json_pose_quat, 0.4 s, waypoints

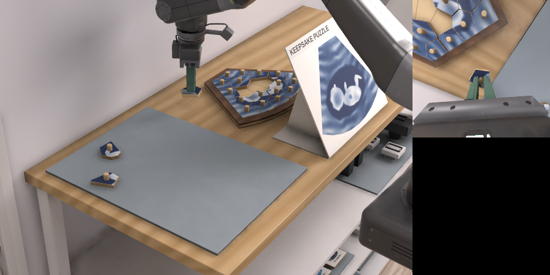R 738 -28 75, 0 1 -100, -61 79 0, 10. Base. Camera -273 1090 874, 55 -64 -53, -76 -65 1
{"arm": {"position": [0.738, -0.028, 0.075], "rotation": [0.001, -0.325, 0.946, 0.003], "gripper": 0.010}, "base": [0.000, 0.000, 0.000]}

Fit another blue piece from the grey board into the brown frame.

{"arm": {"position": [0.707, -0.113, 0.075], "rotation": [-0.001, -0.576, 0.817, 0.001], "gripper": 0.000}}
